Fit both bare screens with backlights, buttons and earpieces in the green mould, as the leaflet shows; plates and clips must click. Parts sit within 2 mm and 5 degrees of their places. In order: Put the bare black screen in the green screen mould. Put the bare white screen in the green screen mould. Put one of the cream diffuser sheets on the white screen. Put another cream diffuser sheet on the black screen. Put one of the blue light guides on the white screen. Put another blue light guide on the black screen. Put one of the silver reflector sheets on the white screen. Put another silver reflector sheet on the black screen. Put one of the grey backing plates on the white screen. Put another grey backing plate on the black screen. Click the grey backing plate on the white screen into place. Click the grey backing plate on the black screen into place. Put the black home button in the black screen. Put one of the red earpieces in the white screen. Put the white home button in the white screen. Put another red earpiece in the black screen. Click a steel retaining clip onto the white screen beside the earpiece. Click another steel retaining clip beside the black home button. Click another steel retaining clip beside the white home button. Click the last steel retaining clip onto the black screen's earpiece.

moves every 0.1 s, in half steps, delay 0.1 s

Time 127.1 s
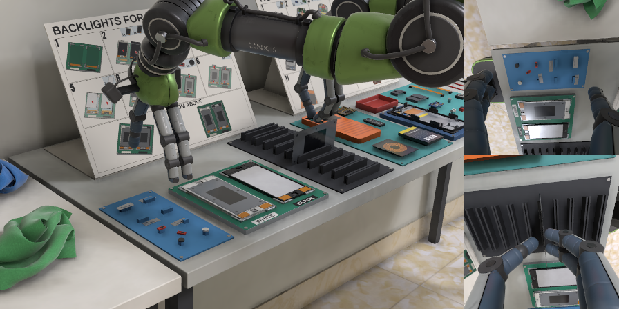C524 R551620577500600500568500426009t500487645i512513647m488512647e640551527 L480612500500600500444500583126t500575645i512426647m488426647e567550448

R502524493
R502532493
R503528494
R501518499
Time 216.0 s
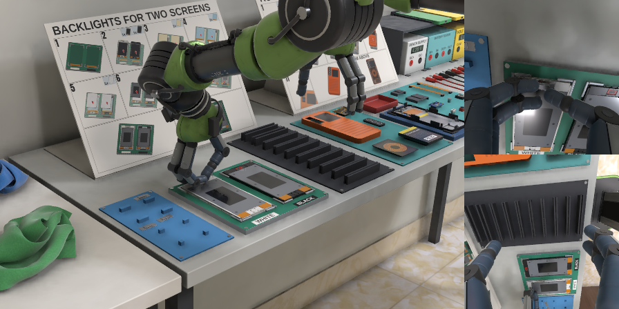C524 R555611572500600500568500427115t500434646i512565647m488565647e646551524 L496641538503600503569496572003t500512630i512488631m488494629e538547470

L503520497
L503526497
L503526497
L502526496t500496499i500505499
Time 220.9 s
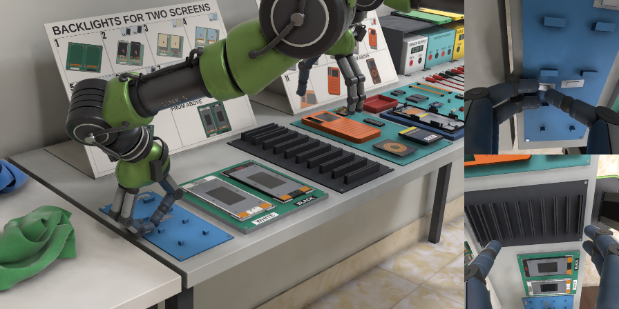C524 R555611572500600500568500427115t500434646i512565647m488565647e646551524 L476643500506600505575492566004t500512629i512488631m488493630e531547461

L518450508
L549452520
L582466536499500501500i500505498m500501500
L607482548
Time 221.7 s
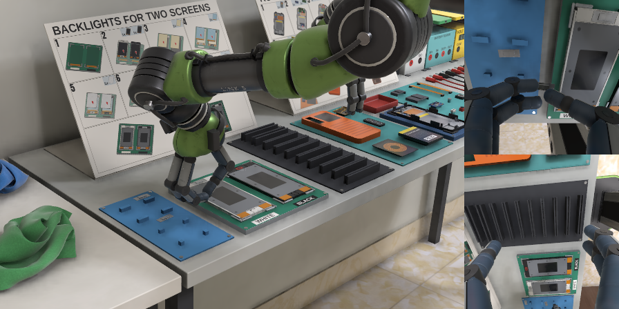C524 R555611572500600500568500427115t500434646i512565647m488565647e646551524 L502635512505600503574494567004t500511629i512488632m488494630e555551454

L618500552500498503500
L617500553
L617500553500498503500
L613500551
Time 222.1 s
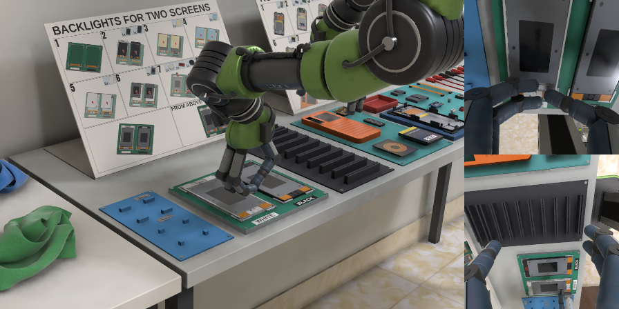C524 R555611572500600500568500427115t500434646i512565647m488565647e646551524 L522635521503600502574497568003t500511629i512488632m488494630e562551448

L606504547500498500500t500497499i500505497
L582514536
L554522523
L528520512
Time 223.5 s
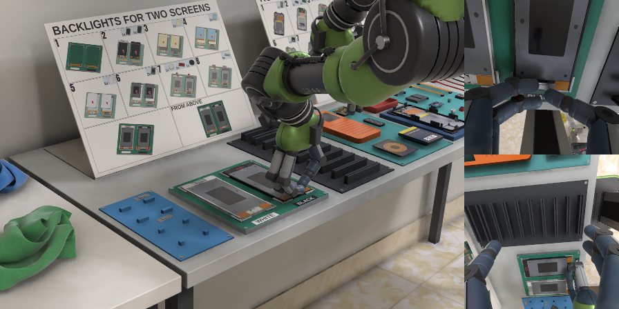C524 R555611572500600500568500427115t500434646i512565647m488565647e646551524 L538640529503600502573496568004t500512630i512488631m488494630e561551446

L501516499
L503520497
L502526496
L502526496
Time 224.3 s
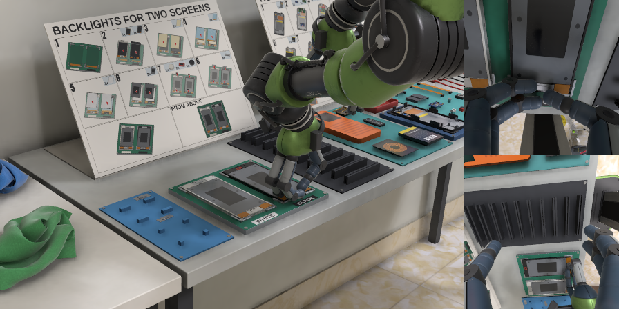C524 R555610572500600500568500427115t500434646i512565647m488565647e646551524 L539642529502600503573497568003t500510627i512486629m488494630e561551446

L500504494t500498500i500505500
L500498494t500499500i500502500
L502496496t500500499i500499499m500499500
L500496497t500502499i500497499m500497500
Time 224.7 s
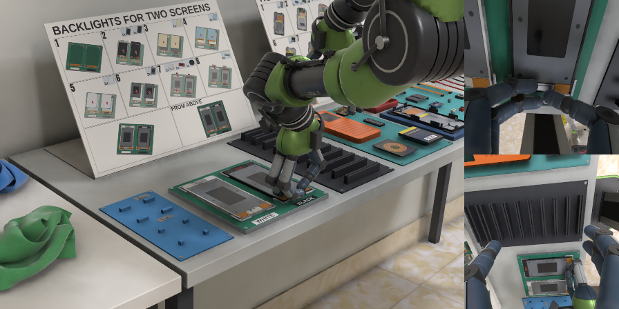C524 R555611572500600500568500427115t500434646i512565647m488565647e646551524 L538642529502600502573497568004t500511628i512487630m488494630e561551446

L500494497t500503499i500495500m500496500
L500488497i500498500m500496500
L500480497t500501502i500502501m500494501
L486470494500498500500t500501502i500502501
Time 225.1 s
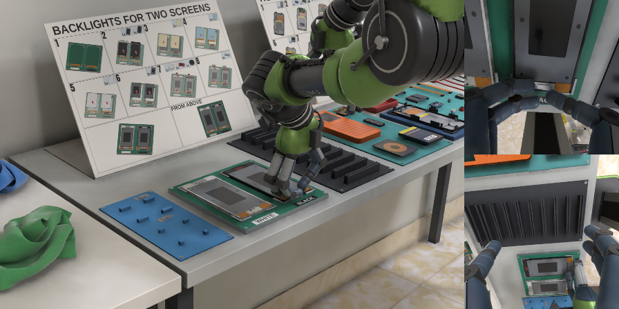C524 R555610572500600500568500427115t500434646i512565647m488565647e646551524 L538641528502600502573497568010t500514627i512484629m488490630e561551445

L469462487501498499500t500501502
L437470476501496499500
L411482465501496499500
L390494457501496499500
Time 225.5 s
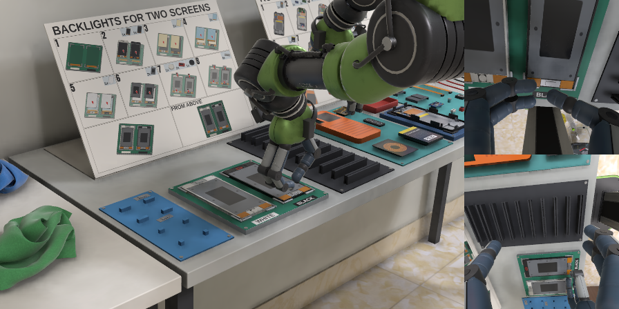C524 R555611572500600500568500427115t500434646i512565647m488565647e646551524 L532635526503600503572496569012t500515629i512486630m488486630e562551445

L383498456501496499500
L382500454501496499500
L380500456501496499500
L380500453501496499500
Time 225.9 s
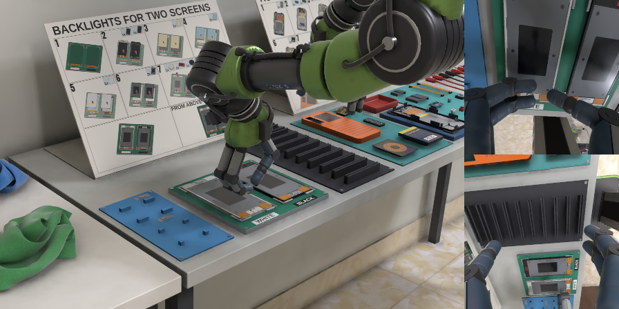C524 R555611572500600500568500427115t500434646i512565647m488565647e646551524 L512635519504600505570494571012t500515629i512486630m488486630e558551452

L382498454501496499500
L386500456500496500500
L394504459500496500500
L419516468
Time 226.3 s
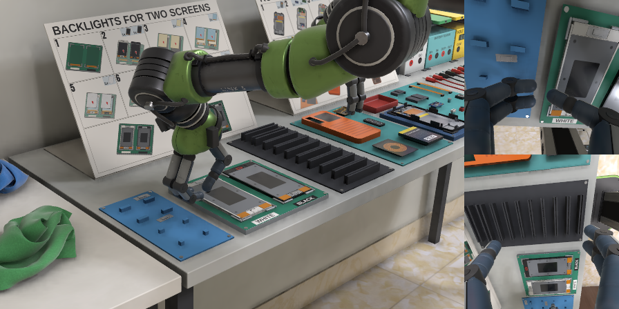C524 R555611572500600500568500427115t500434646i512565647m488565647e646551524 L492635511505600506568492573012t500515629i512486630m488486630e547550458

L448524480500498500500
L478522491
hold
hold
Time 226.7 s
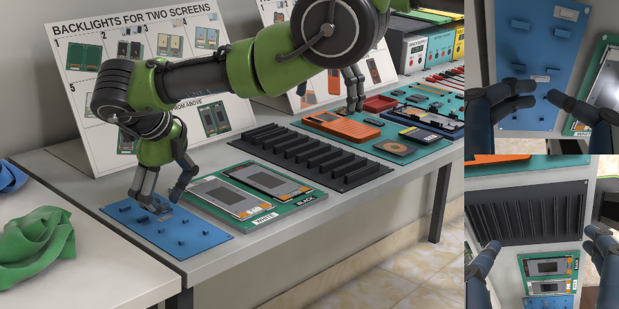C524 R555611572500600500568500427115t500434646i512565647m488565647e646551524 L483639508506600507567491573012t500515629i512486630m488486630e540549460

hold
L504514499
L504526499
L504530499
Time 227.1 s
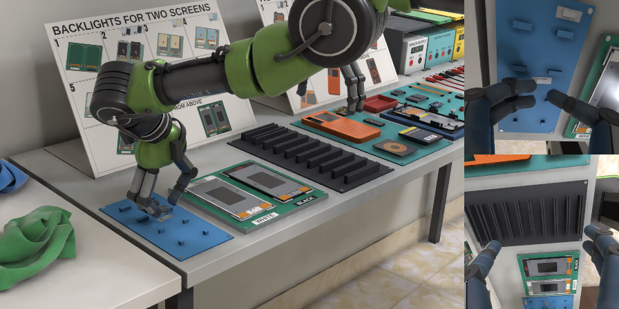C524 R555611572500600500568500427115t500434646i512565647m488565647e646551524 L483640508506600506567492573012t500515629i512486630m488486630e539549460

L501522499
L501512499
L501506499
L504502499
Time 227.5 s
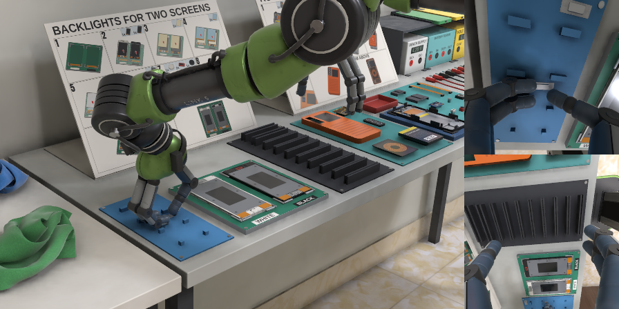C524 R555611572500600500568500427115t500434646i512565647m488565647e646551524 L483644508506600506567491573012t500515629i512486630m488486630e538548461

hold
Lt500496500i500503501m500504500
Lt500495500i500504500m500505500
Lt500495500i500504500m500505500
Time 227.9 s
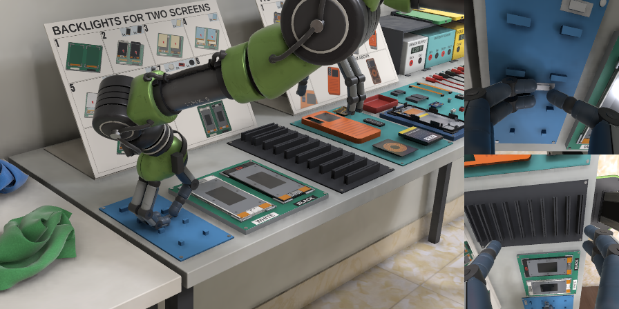C524 R555611572500600500568500427115t500434646i512565647m488565647e646551524 L483644508505600506567492573009t500513629i512487630m488488631e538548461

Lt500501500i500505500m500505500
Lt500501500i500500501m500505500
Lt500499499i500501500m500500499
Lt500496498i500501499m500500499
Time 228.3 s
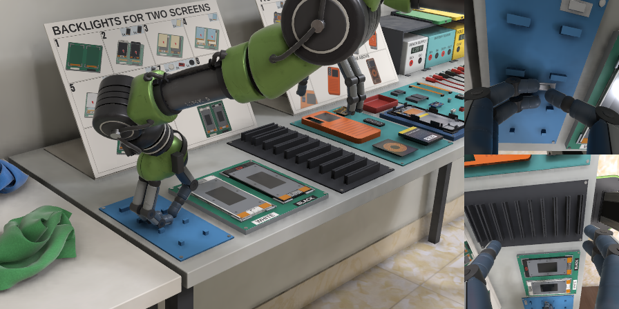C524 R555611572500600500568500427115t500434646i512565647m488565647e646551524 L483644508505600506567492573005t500513630i512489631m488493630e538549461

Lt500495498m500500499
Li500502499
L501494499
L501484499
L507464499
L520446501499502501500
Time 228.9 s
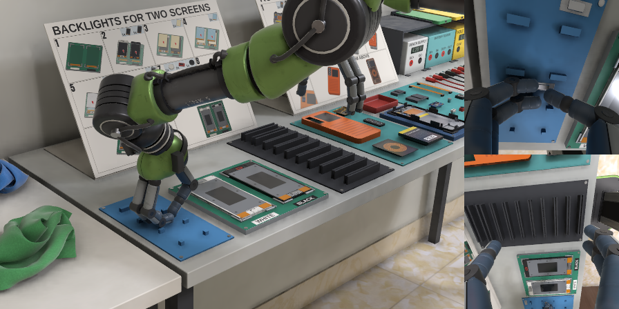C524 R555611572500600500568500427115t500434646i512565647m488565647e646551524 L483643508505600506567492573004t500511629i512487631m488493630e539549460

L555450506497504503500
L594466511497506503500i500505498m500501500
L623486512497506503500
L632494514497508503500
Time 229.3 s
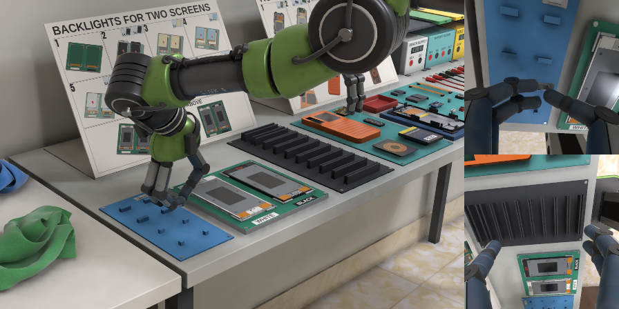C524 R555611572500600500568500427115t500434646i512565647m488565647e646551524 L493636509504600505569494572003t500511629i512487631m488494630e553551455

L630500514497508503500
L620504512497508503500
L593514507499506501500
L564522504
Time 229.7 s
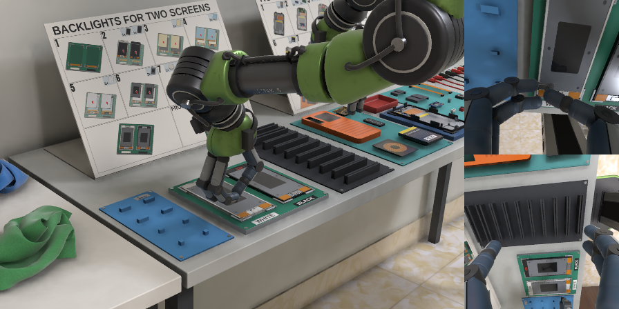C524 R555611572500600500568500427115t500434646i512565647m488565647e646551524 L514636511502600502572497569003t500511629i512487631m488494629e564551446

L532518503500502500500
hold
L504502499
hold
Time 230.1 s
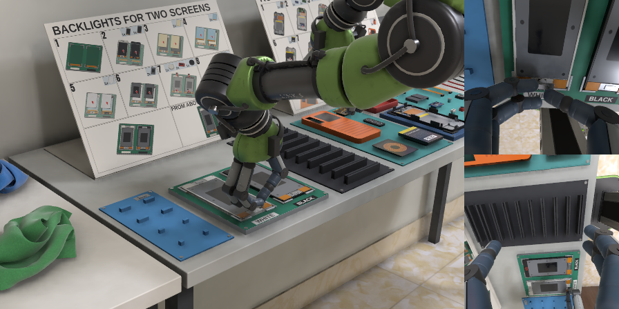C524 R555611572500600500568500427115t500434646i512565647m488565647e646551524 L520639512502600502573498568003t500511629i512487631m488494629e565550445

hold
hold
L501506499501494499500
L499512499501490499500t500497499i500505497
L499516499501490499500
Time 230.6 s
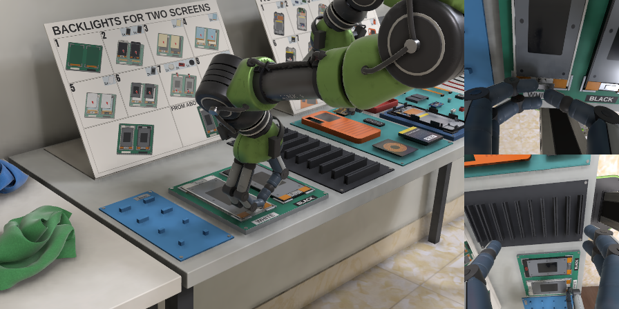C524 R555611572500600500568500427115t500434646i512565647m488565647e646551524 L520639512503600502572497569003t500511629i512487631m488494629e565550445

L500514497
L501514499
L501516499
L501522499
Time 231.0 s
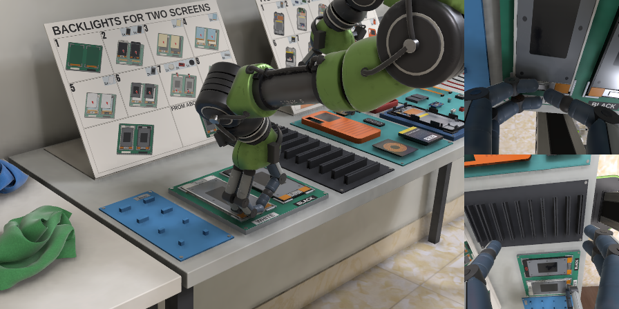C524 R555611572500600500568500427115t500434646i512565647m488565647e646551524 L520641512503600503570496572003t500511629i512487631m488494629e565550446

L501526499
L501526499t500496499i500505499
L500526497
hold
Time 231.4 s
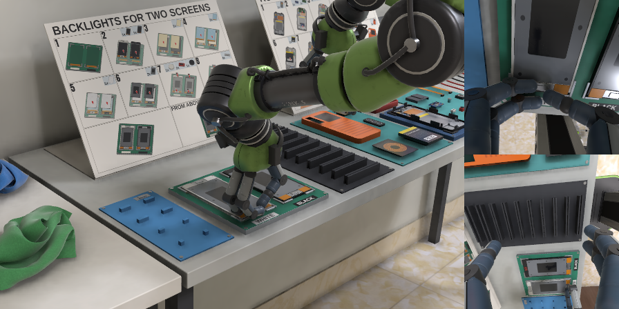C524 R556610572500600500568500427115t500434646i512565647m488565647e646550524 L520642512502600503570496572003t500510627i512486629m488494629e565550446

hold
L499514496
L499504496t500498500i500505500
L499500496t500499500i500502500
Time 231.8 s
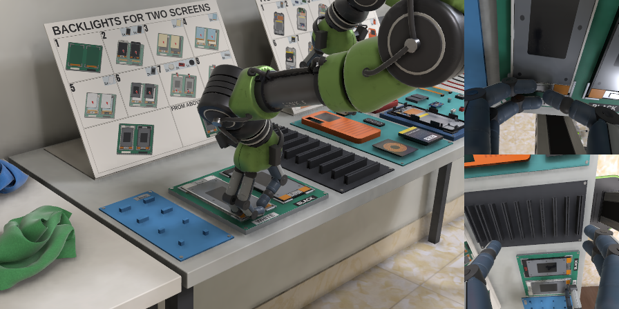C524 R556611572500600500568500427115t500434646i512565647m488565647e646551524 L520642512502600503570496571003t500510627i512486629m488494629e565550446

L500496497t500500499i500499500m500499500
Lt500502499i500497499m500497500
L501494499t500503500i500495500m500496500
L501488499t500503500i500497500
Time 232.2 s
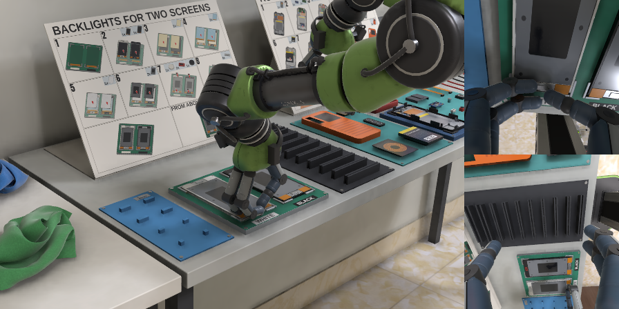C524 R555611572500600500568500427115t500434646i512565647m488565647e646551524 L520642512503600503570496571006t500512627i512485629m488493629e565551446

L499480499t500501501i500501501m500494501
L483470505t500501501i500503501
L460464513t500501502
L425470525501500499500
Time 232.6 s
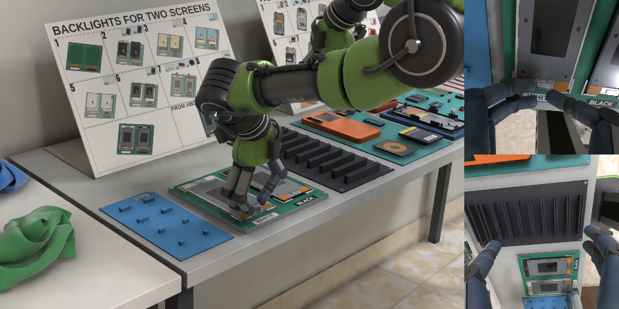C524 R555610572500600500568500427115t500434646i512565647m488565647e646551524 L519638512503600503570496571011t500514628i512485630m488487630e565550446

L398484534t500501501
L377494540503498497500
L371498543
L368498543503498497500
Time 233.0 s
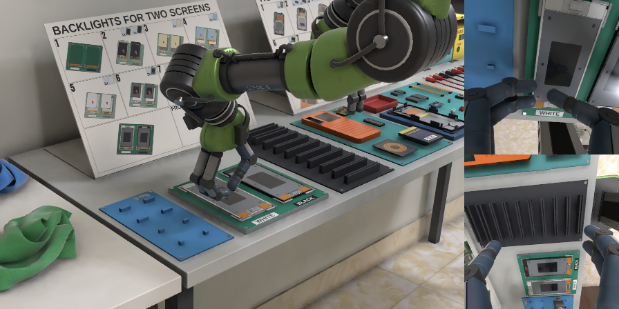C524 R555611572500600500568500427115t500434646i512565647m488565647e646551524 L501636518504600504569494572012t500515629i512486630m488486631e550551457

L371498543
L372500542503500497500
L381502539
L408514530
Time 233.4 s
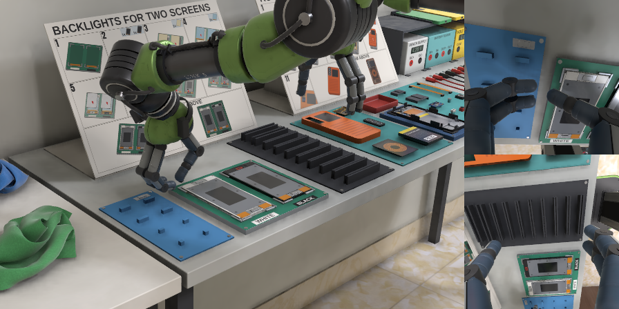C524 R555611572500600500568500427115t500434646i512565647m488565647e646551524 L479636525506600505569492572012t500515629i512486630m488486631e528544470

L441524519
L474522507
hold
hold
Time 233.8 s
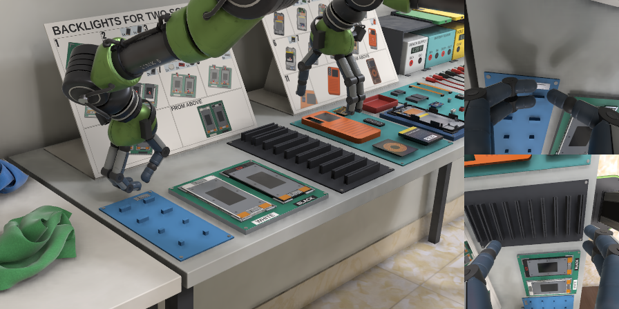C524 R555611572500600500568500427115t500434646i512565647m488565647e646551524 L469639529507600506569491572012t500515629i512486630m488486631e516538477

hold
hold
hold
L503512500501494499500
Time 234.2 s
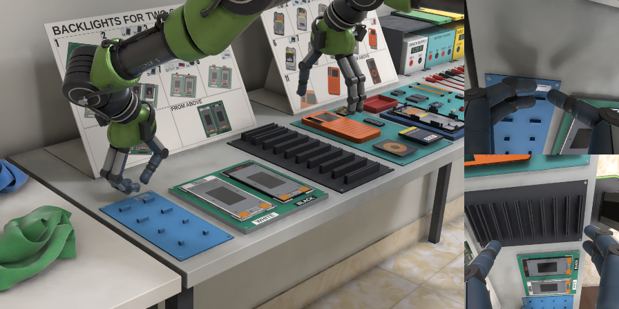C524 R555610572500600500568500427115t500434646i512565647m488565647e646551524 L469639529506600506569492572012t500515629i512486630m488486631e516538477

L504522499503492500500
L504526499501492501500
L503518497
L501510499500498500500
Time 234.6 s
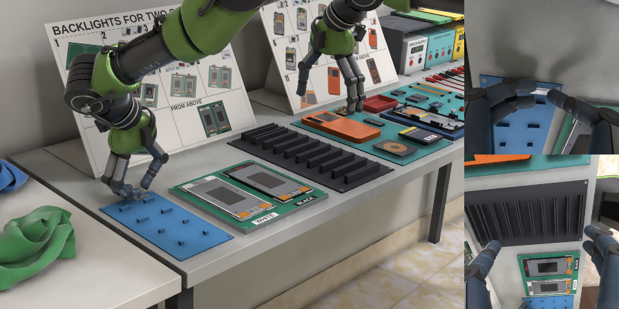C524 R555611572500600500568500427115t500434646i512565647m488565647e646551524 L469643529506600507566491574012t500515629i512486630m488486631e513536478

L501506499
hold
hold
Lm500499501
